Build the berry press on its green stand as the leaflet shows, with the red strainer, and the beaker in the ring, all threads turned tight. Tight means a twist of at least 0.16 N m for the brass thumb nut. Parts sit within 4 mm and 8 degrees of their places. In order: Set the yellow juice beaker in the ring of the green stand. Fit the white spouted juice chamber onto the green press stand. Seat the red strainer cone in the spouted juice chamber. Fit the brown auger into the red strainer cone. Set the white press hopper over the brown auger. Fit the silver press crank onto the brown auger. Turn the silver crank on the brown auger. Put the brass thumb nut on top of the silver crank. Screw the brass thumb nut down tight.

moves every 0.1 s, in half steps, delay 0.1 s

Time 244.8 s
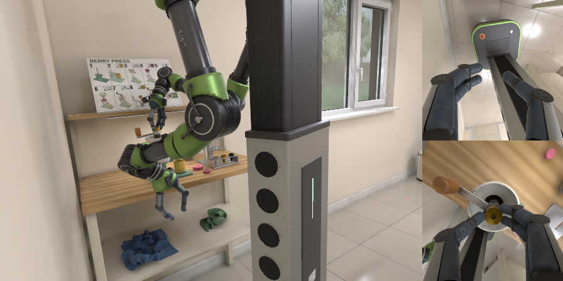C511 R435531530484599507538500592023t500479644i512519646m488519646e521508505 L464595446525597498582480554033t500526645i512475646m488475646e501512392

R500498498500624500500t500508498i500494499m500493499
R499498496500634502500t500509497i500493498m500492498
R500498498500638502500t500510497
R498498498502632502500t500508497m500494498
R498498498503600504500t500507498i500496499m500495499
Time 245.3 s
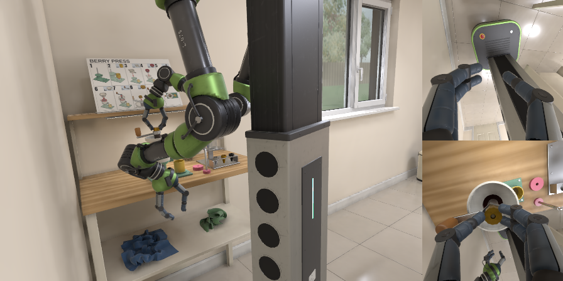C511 R435531531497599516597499526021t500480645i512518646m488518646e527511499 L464595446525597498582480554033t500526645i512475646m488475646e501512392

R500498498503560504500t500505499i500497499m500497499
R502498498502522502500t500501500i500499500m500498500
R502498498500492500500t500499500i500500499m500500499
R504498497500446500500t500498500i500502500m500502500
R506500499500404500500t500497500
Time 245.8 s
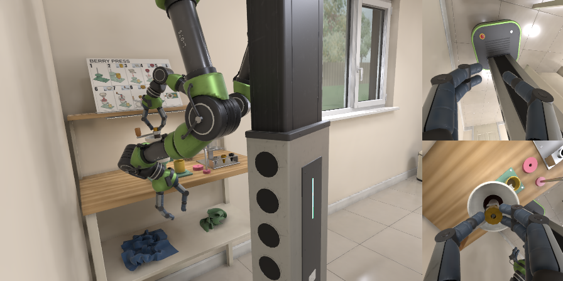C511 R435531531501599517600500496024t500479645i512519646m488519646e527511496 L464595446525597498582480554033t500526645i512475646m488475646e501512392

R506498499500376502500t500498500i500501500
R504498501500364502500m500501500
R504498501498362502500
R502498502498368500500t500501500i500501500m500502500
R502498500498400500500t500500501i500502500m500502500
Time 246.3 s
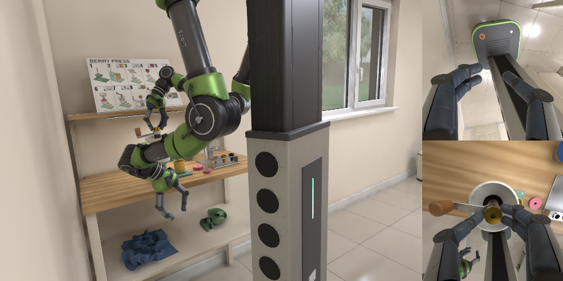C511 R435531530487598512563499577027t500476645i512521646m488521646e526510501 L464595446525597498582480554033t500526645i512475646m488475646e501512392

R502496500498440500500t500503500i500498500m500498500
R504498499498480500500t500501500i500498500
R504498499498510498500t500507498i500494499m500493499
R502498498500554498500t500501500i500499500m500499500
R500498498500596498500t500504499i500498499m500498499
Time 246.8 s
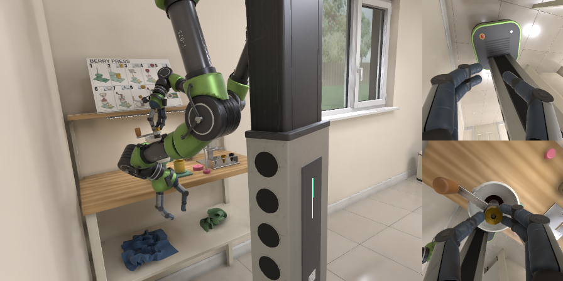C511 R435531530484599506538500592023t500479645i512519646m488519646e521508505 L464595446525597498582480554033t500526645i512475646m488475646e501512392

R499498496500624500500t500506498i500497499m500497499
R500498498500636502500
R500498498502638502500t500507498i500496499m500495499
R500498498502630502500
R500498498503592504500
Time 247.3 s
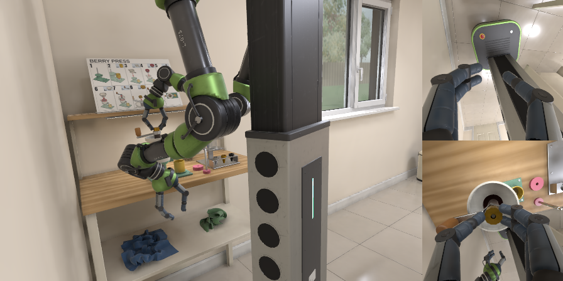C511 R435531531497599516597499525022t500480645i512519646m488519646e527511498 L464595446525597498582480554033t500526645i512475646m488475646e501512392

hold
R502498498502518502500t500505499
hold
Ri500497499m500496499
Rt500504499m500497499
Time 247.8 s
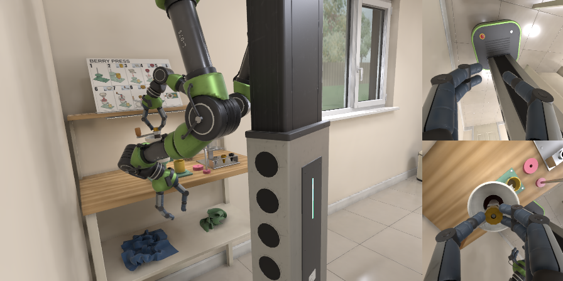C511 R435531531501599517600500495022t500480645i512519646m488519646e527511496 L464595446525597498582480554033t500526645i512475646m488475646e501512392

R502498498500496500500t500502500i500499500m500498500
R502498498500490500500t500499500i500499500m500499500
R504498499500466500500t500498500i500501500m500501500
R506500499500426500500t500497500i500503500m500503500
R506500499500392500500
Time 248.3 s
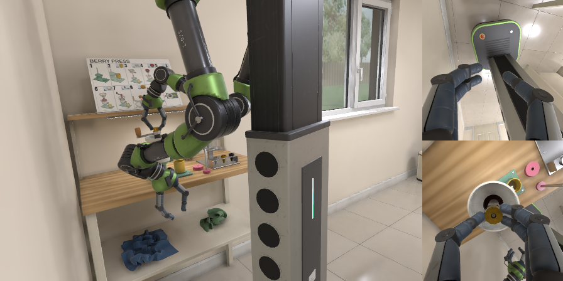C511 R435531530499598517600499507025t500478645i512520646m488520647e527511496 L464595446525597498582480554033t500526645i512475646m488475646e501512392

R504498501498374502500
R504498501498370502500
R505498503498368500500m500501500
R502496502498388500500t500499500i500501500
R502496500498424500500
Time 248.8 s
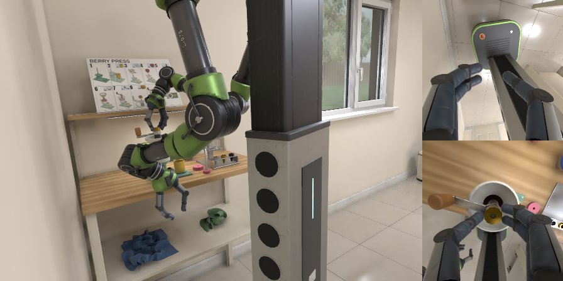C511 R435531530486598510554499584029t500477645i512522647m488523647e525510502 L464595446525597498582480554033t500526645i512475646m488475646e501512392

Rt500501500i500499500m500498500
R504498497498494498500t500507498i500495498m500494498
R502498500500532498500t500502500i500499500m500498500
R502498500500576500500t500507498i500494499m500494498
R500500498500612500500t500511496i500491498m500491497
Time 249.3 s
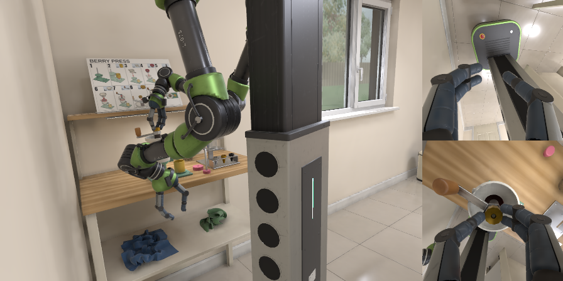C511 R435531530484599506538500592024t500479645i512521646m488520646e521508505 L464595446525597498582480554033t500526645i512475646m488475646e501512392

R500500498500632500500
R500498498500636502500m500492498
R500498498502638502500t500509498i500495499m500493499
R498498498503616504500t500508498m500494499
R500498498503580504500i500496499m500495499
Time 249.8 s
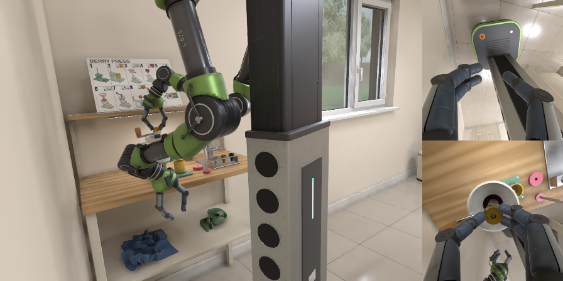C511 R435531531497599516597499525021t500480644i512518646m488518646e527511498 L464595446525597498582480554033t500526645i512475646m488475646e501512392

Rt500504499i500497499m500497499
R502498500500508502500t500499500i500499500m500499500
R504498499500470500500t500498500i500501500m500501500
R506498499500424500500t500498500i500502500m500502500
R506500499502388500500
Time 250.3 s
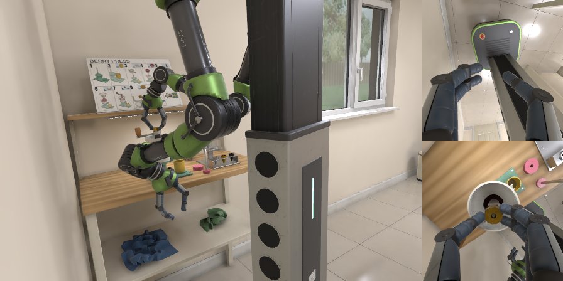C511 R435531530500599517600500501024t500478645i512520646m488520646e527511496 L464595446525597498582480554033t500526645i512475646m488475646e501512392

R504500501500368500500
R504498501498362502500t500500499
R504496501498360502500
R504496501498382502500
R502496500498420500500
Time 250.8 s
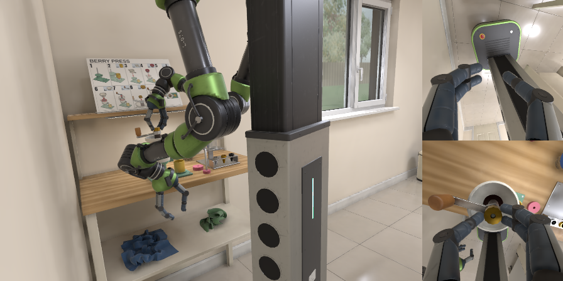C511 R435531530486598510555499583026t500477644i512521646m488521646e525510502 L464595446525597498582480554033t500526645i512475646m488475646e501512392

Rt500502501i500498500m500498500
R502498498498492498500
R502498500500524498500t500499501i500501500m500501500
R502498498500558500500t500502499i500497499m500497499
R502500498500584500500t500505498i500495498m500494498
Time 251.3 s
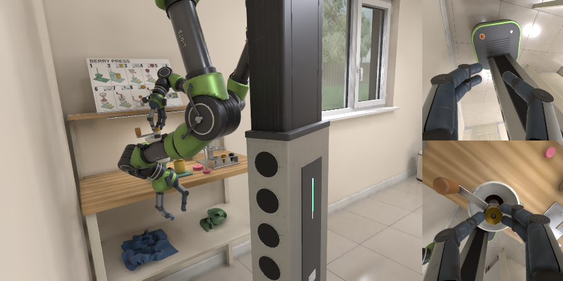C511 R435531530484599506537500593025t500478645i512520646m488521647e521508505 L464595446525597498582480554033t500526645i512475646m488475646e501512392

R502500498500598500500t500505499i500495499
R500498498500586502500i500496499m500495499
R500498498500560502500t500506498i500495499
Rt500503499i500498499m500498499
R502498498500506502500t500499500i500500499m500500499
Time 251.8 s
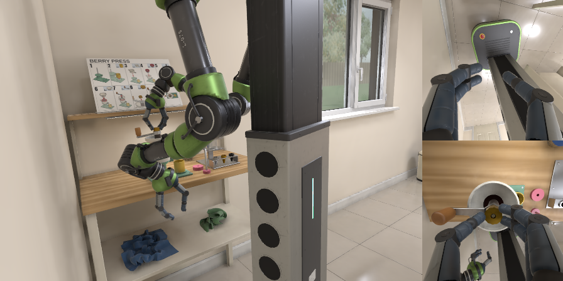C511 R435531530491599514583500556022t500480645i512518646m488519646e527511500 L464595446525597498582480554033t500526645i512475646m488475646e501512392

R502498500500476500500t500498500i500501500m500501500
R504498499500442500500t500498500i500501500m500501500
R504498499500416500500i500501500m500501500
R504498499500402502500
R502498502500414502500
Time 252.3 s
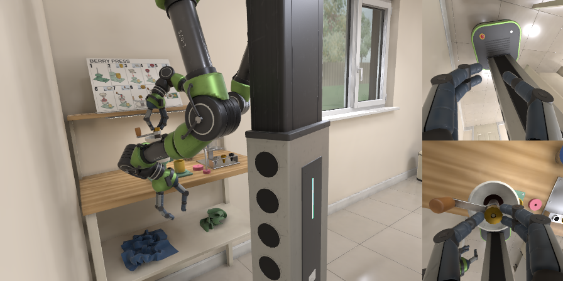C511 R435531530488599511568500573025t500478644i512520646m488520646e525510502 L464595446525597498582480554033t500526645i512475646m488475646e501512392

R502498500500440500500
R502498500500468500500t500501500
Ri500501500m500501500
hold
hold
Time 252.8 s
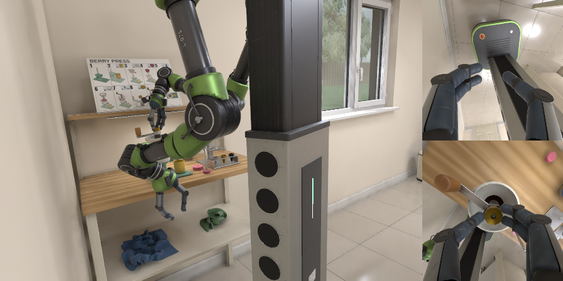C511 R435531530483598506531500595026t500478644i512521646m488521646e521508506 L464595446525597498582480554033t500526645i512475646m488475646e501512392

Rt500499500
Rt500498501i500501501m500501501
Rt500502501i500498501m500498501
Ri500496501m500497501
Rt500504500i500495500m500495500
Rt500499500i500495500m500495500
Rt500501500i500499500m500499500
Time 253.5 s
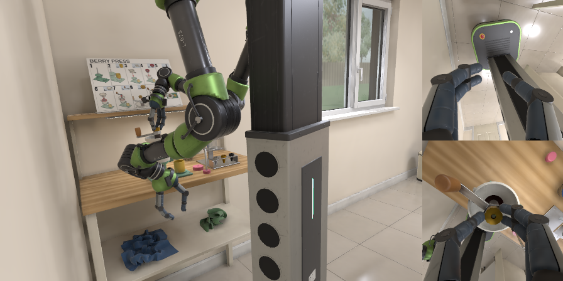C511 R435530530483598506532500595023t500479646i512519647m488520647e521507506 L464595446525597498582480554033t500526645i512475646m488475646e501512392

Rt500509497i500493498m500493498
Rt500518493i500488495m500487495
Rt500523490i500483493m500482493
R502498500500504500500
R502498500500528500500i500483493
R502498498500554500500
R502498498500574500500
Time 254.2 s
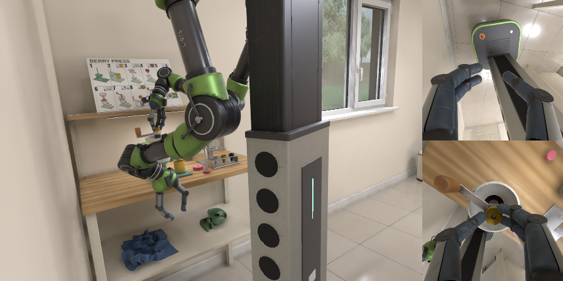C511 R435531530484599506533500594019t500481645i512517646m488518647e521508505 L464595446525597498582480554033t500526645i512475646m488475646e501512392

R502498498498582500500
R502498498498586502500
R502498498500586502500
R502498498500586502500
R500498498500580500500
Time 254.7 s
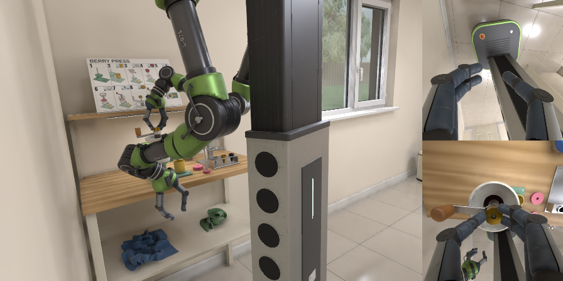C511 R435531531491599514582500557019t500481645i512517646m488518647e527511500 L464595446525597498582480554033t500526645i512475646m488475646e501512392

R502498498500556502500
hold
hold
hold
hold
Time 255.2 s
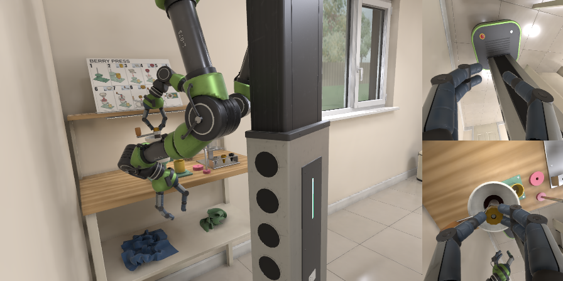C511 R435531531496599516597501523019t500481645i512517646m488518647e528512497 L464595446525597498582480554033t500526645i512475646m488475646e501512392

R502498498500520500500
R502498498500538500500
R502498498500552500500
R500498498500552500500
R502498498500538500500
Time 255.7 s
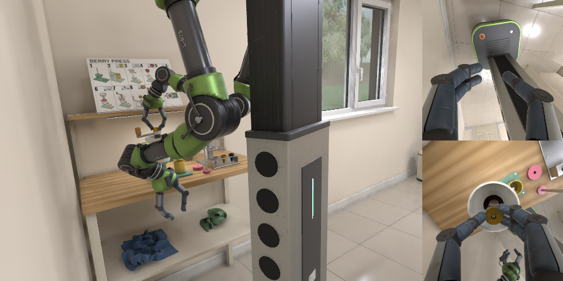C511 R435531531499599517600500506019t500481645i512517646m488518647e528511497 L464595446525597498582480554033t500526645i512475646m488475646e501512392

hold
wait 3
Rt500511496i500491497m500491497
Rt500501500i500499500m500499500
Rt500499500i500501500m500501500
R502498498t500498500i500503500m500503500
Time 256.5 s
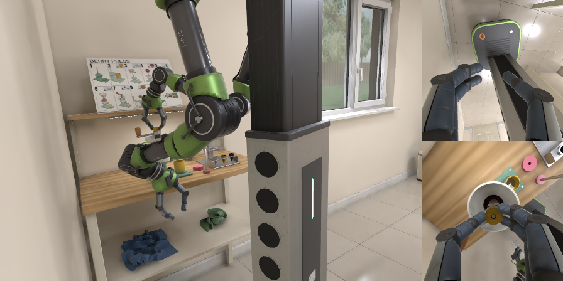C511 R435531531502599517599500489021t500480645i512518647m488519647e527511496 L464595446525597498582480554033t500526645i512475646m488475646e501512392

Rt500497500i500503500m500503500
hold
Ri500502500
Rt500500499
R502498500500498500500
R502498500500492500500t500501500i500501500m500501500
R504498499500464500500t500499501i500501500
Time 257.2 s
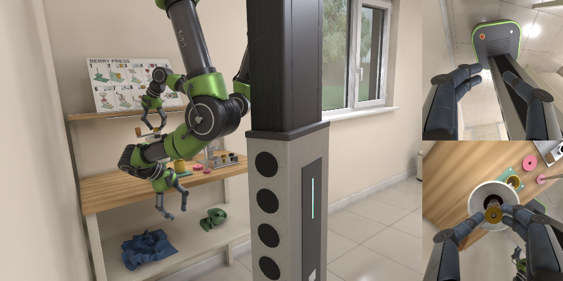C511 R435531530502599517599500490028t500477644i512522647m488522647e526511496 L464595446525597498582480554033t500526645i512475646m488475646e501512392

R506500499500422500500i500501500
R506500499500388500500t500498501
R506498501500370502500
R504496501498364502500
R504498501498360502500
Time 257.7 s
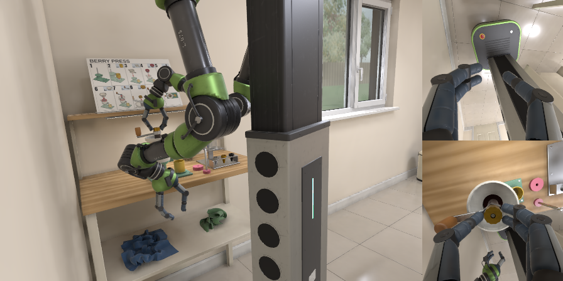C511 R435531530493599516589499545030t500476646i512523647m488523647e527511499 L464595446525597498582480554033t500526645i512475646m488475646e501512392

R502496502498382502500
R502496500498420500500
R502498500498458500500
hold
hold
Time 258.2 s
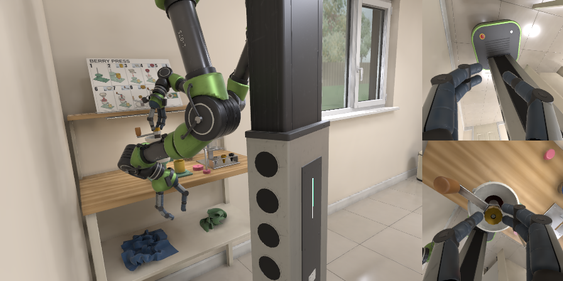C511 R435531531484598506535500594030t500476646i512523647m488523647e521508506 L464595446525597498582480554033t500526645i512475646m488475646e501512392

hold
Rt500506500i500494500m500494500
hold
Rt500506500m500494500
R502498498t500501500i500494500m500499500
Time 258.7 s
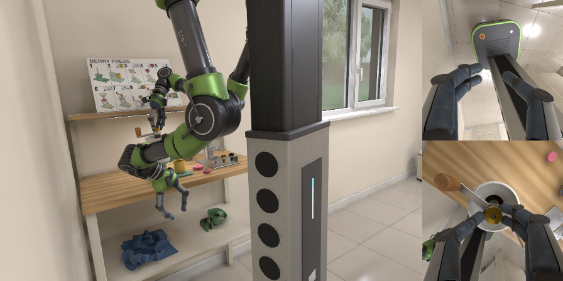C511 R435531530483598505531500595023t500479646i512519647m488520647e521508506 L464595446525597498582480554033t500526645i512475646m488475646e501512392

Rt500506498i500496499m500495498
Rt500514494i500490496m500488496
Rt500521490i500485493m500483493
Rt500516493i500488495m500486495
R502498500500514500500t500515494
R502496500500540500500
R502496498500562500500
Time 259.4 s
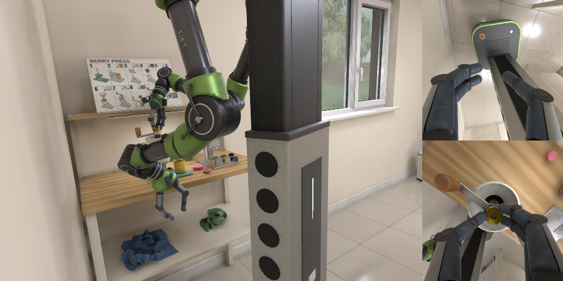C511 R435531530484599506533500594019t500481645i512517647m488518647e521508506 L464595446525597498582480554033t500526645i512475646m488475646e501512392

R502498498500576500500
R500498498500578500500
R500498498500580502500t500516494i500487495m500486495
R502496498500566502500
R502496498500540502500t500517493i500486495m500485494
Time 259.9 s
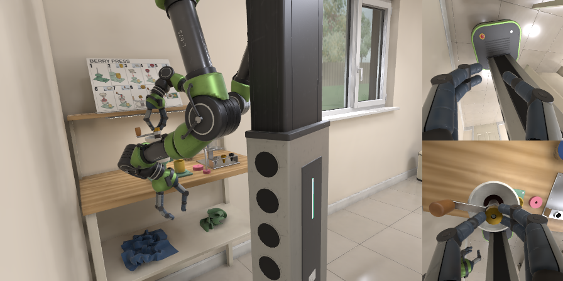C511 R435531530490599513576500565019t500481645i512517646m488518647e526510501 L464595446525597498582480554033t500526645i512475646m488475646e501512392

hold
Rt500519492i500485494m500483494
Rt500521491i500483493m500482493
hold
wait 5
R502494498500530500500
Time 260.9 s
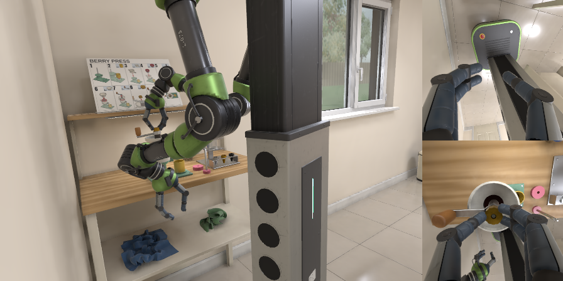C511 R435531530491599515586500551019t500481645i512517646m488518647e527511499 L464595446525597498582480554033t500526645i512475646m488475646e501512392

R502494498500558500500
R502496498500580500500
R500494498500580502500t500519492i500485494m500483494
R502494498502558502500t500521491i500483493m500482493
hold
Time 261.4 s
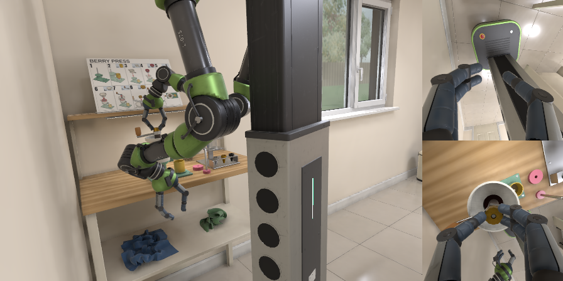C511 R435531531498599516599500514019t500481645i512517646m488518647e527511497 L464595446525597498582480554033t500526645i512475646m488475646e501512392

hold
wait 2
Rt500516494i500487495m500486495
Rt500505498i500495498m500495498
Rt500499500i500501500m500501500
Rt500498500i500502500m500502500
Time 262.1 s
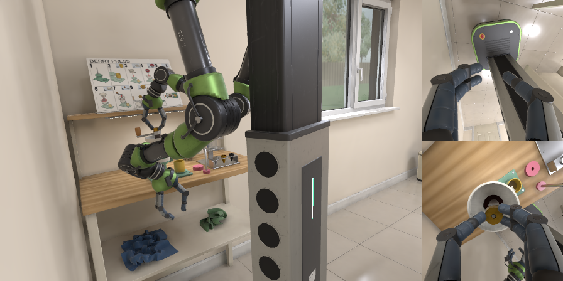C511 R435531531500598517600500501021t500480645i512518647m488519647e527511496 L464595446525597498582480554033t500526645i512475646m488475646e501512392

R502496498500502500500t500497500i500503500m500503500
Rt500497500i500503500m500503500
hold
Rt500499500
R502500500500498500500i500502500m500501500
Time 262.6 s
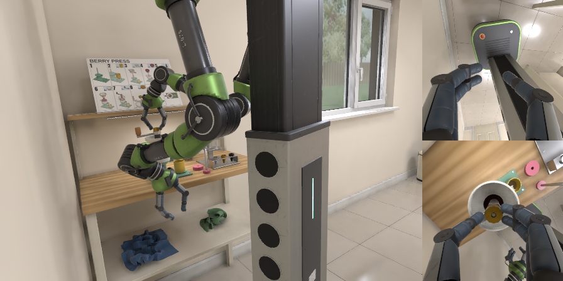C511 R435530530500598517600500500028t500477645i512522647m488523647e527511496 L464595446525597498582480554033t500526645i512475646m488475646e501512392

R504500499500494500500
R504498499500482500500t500499500
R506498499500448500500
R506498499500412500500
R506500499498388500500
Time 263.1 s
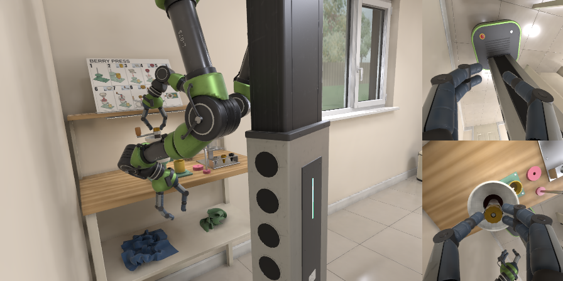C511 R435530530498598517599500512030t500476645i512523647m488523647e527511497 L464595446525597498582480554033t500526645i512475646m488475646e501512392

R504498501498378500500
R502498502498374502500
R502498502498378502500
R502498500498408500500
R502496500498444500500
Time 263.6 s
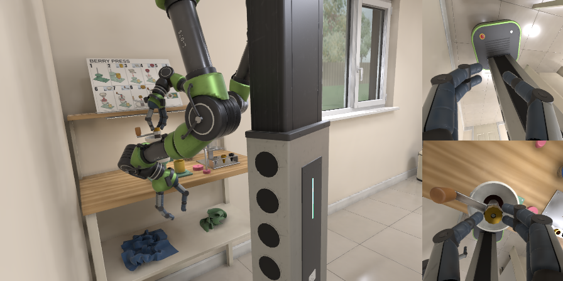C511 R435531530485598509547500588031t500476645i512524647m488523647e524509503 L464595446525597498582480554033t500526645i512475646m488475646e501512392

hold
hold
hold
Rt500504501i500495500m500495500
Rm500494500
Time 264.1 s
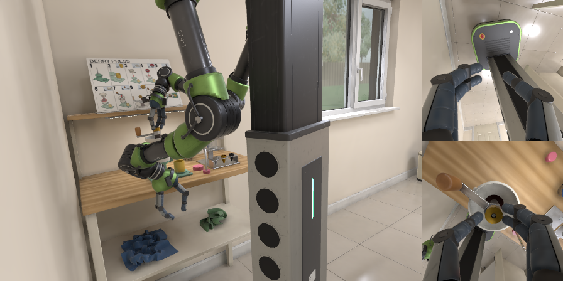C511 R435530530483598505531500595030t500476645i512523647m488523647e521507506 L464595446525597498582480554033t500526645i512475646m488475646e501512392

Rt500505500i500495500m500494500
Rt500506500i500494500m500499500
Rt500502499
Rt500506498i500496499m500494498
Rt500513495i500491496m500487496
Rt500517493i500487495m500484495
R502500498500504500500i500488495m500486495
R502498498500530500500i500488495m500486495
